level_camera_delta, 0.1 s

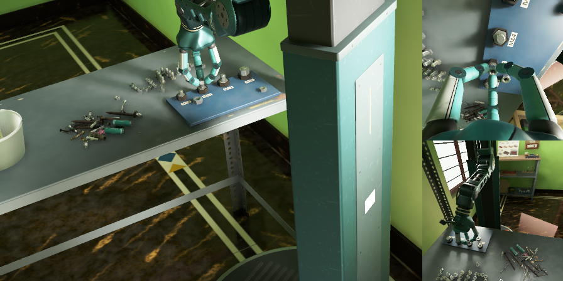R -124 816 1575, 0 100 0, 15 0 -99, 16, tips 0 -16 152, 14 8 152, -14 8 152. Base. Camera 1566, -6 54 84, 99 12 0

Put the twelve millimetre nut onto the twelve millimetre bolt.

R500503499500503500485t500502499i496498499m504498499 B500500500
